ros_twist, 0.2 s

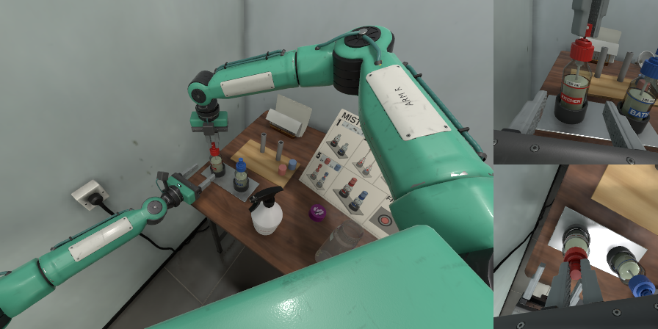R 660 -78 166, 0 0 -100, -30 -95 0, 14. L 616 -22 82, 58 -80 -13, -81 -59 0, 73. Base. Head -18 49. Camera 130 -24 667, 62 -20 -76, -31 -95 0

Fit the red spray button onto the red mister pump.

right_twist: {linear: {x: -0.001, y: -0.002, z: -0.036}, angular: {x: 0.00, y: 0.00, z: 0.00}}
right_gripper: {position: 0.030}
left_twist: {linear: {x: 0.000, y: 0.000, z: 0.000}, angular: {x: 0.00, y: 0.00, z: 0.00}}
left_gripper: {position: 0.073}
cmd_vel: {linear: {x: 0.000, y: 0.000}, angular: {z: 0.00}}
head: {pan: 0.00, tilt: 0.00}
